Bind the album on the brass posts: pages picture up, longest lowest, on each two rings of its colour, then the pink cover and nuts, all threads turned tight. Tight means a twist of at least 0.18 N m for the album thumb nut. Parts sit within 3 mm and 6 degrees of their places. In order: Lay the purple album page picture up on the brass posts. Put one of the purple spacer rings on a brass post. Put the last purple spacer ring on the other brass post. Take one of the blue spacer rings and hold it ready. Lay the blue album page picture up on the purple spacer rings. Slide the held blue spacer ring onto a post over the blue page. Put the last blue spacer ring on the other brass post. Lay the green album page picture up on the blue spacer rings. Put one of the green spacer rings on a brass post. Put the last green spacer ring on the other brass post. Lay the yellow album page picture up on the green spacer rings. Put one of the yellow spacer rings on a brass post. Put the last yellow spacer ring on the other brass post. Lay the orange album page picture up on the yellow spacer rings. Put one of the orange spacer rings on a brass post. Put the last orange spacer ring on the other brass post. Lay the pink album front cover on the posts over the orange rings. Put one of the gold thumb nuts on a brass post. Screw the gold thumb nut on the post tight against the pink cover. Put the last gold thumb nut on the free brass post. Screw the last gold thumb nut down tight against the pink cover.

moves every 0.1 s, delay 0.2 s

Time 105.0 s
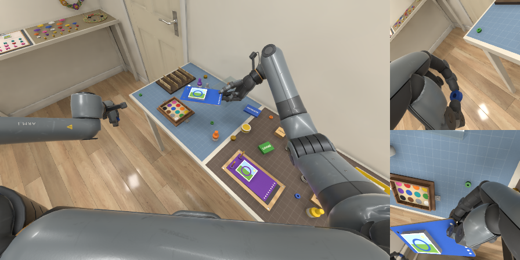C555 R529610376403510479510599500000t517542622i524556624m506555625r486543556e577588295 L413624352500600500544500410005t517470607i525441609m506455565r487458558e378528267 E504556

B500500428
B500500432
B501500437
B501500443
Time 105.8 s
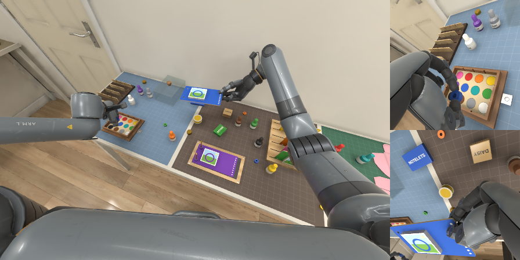C555 R529610376403510479510599500000t517542622i524556624m506555625r486543556e576588294 L413624351500600500544500410005t517470607i525441609m506455565r487458558e377528267 E504556

R499500500 L499500500 B500500474
B500500481
R499500500 B500500488
R498499500 L499500499
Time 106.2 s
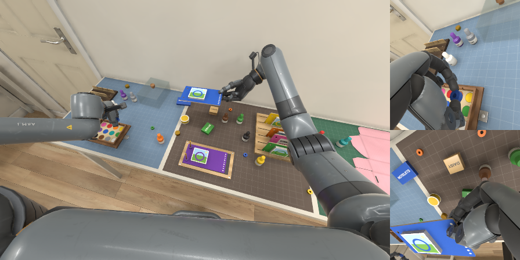C555 R529610376403510479510599500000t517542622i524556624m506555625r486543556e576588295 L413624351500600500544500410005t517470607i525441609m506455565r487458558e377528267 E504556

hold
hold
R500500500
hold
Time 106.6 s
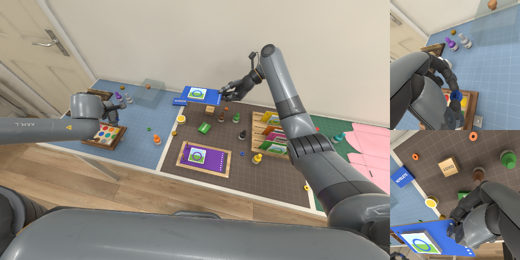C555 R528610376403510479510599500000t517542622i524556624m506555625r486543556e576588295 L413624351500600500544500410005t517470607i525441609m506455565r487458558e377528267 E504556

hold
hold
R500502489e509508490
R500506476e518516478
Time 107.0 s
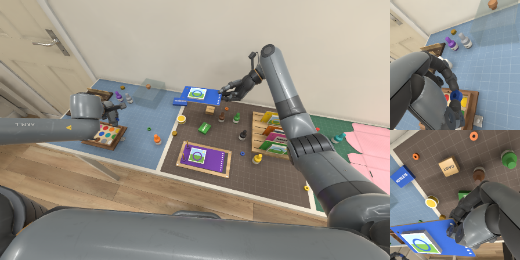C555 R528610376403510479510599500000t517542622i524556624m506555625r486543556e576588295 L413624351500600500544500410005t517470607i525441609m506455565r487458558e377528267 E504556

R501511462e521526465
R502513452500501501500e519531456
R502515446e518530450
R501514445e525520449
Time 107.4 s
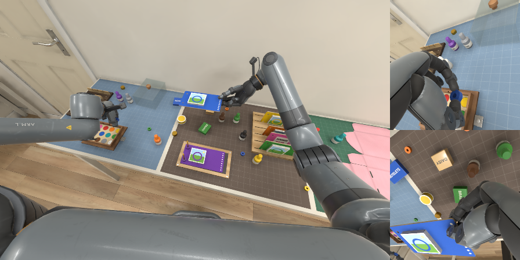C555 R528612367403510479510599500000t517542622i524555624m506555625r486543556e582594286 L413624351500600500544500410005t517470607i525441609m506455565r487458558e378528267 E504556

R501515444500500500500e524514448
R501516444
R501516446499500501500
R501517451
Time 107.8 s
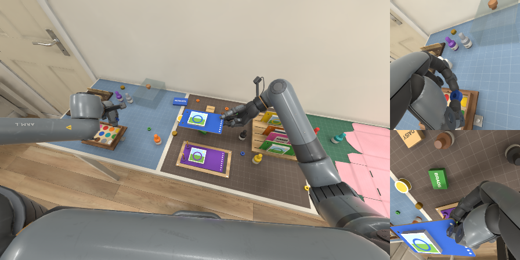C555 R529619344402510481511599500000t517542622i524555624m506555625r486543556e592604264 L413624351500600500544500410005t517470607i525441609m506455565r487458558e378528267 E504556

R500519467500500500500
R500520484500500500500
R500514496
hold
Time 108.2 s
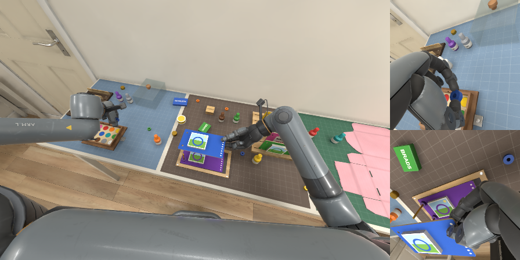C555 R529626324402510482510599500000t517542622i524556624m506555625r486543556e595608244 L413624351500600500544500410005t517470607i525441609m506455565r487458558e377528267 E504556

hold
hold
R500505500503498498500
R499510501505497497500
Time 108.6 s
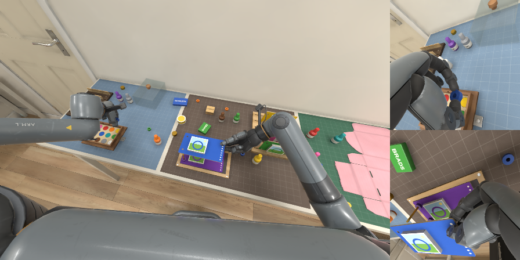C555 R529630323402510482510600499000t517542622i524556624m506555625r486543556e595608242 L413624351500600500544500410005t517470607i525441609m506455565r487458558e377528267 E504556

R499507501504498498500
hold
hold
R500504499t504527486i498480490
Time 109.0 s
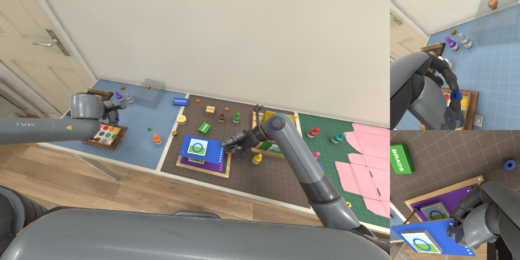C555 R529633323403513479513599505000t517542622i524555624m506555625r486543556e595608243 L413624351500600500544500410005t517470607i525441609m506455565r487458558e377528267 E504556

R500509500501500500500
R500510500
R500508500
R500507500
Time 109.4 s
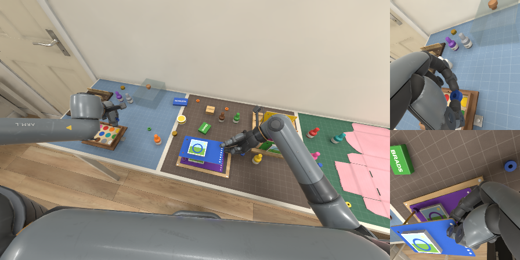C555 R529634323403514479513599505000t517542622i524555624m506555625r486543556e595608242 L413624351500600500544500410005t517470607i525441609m506455565r487458558e377528267 E504556

R500507500
R500507500
R500506500
R500504500
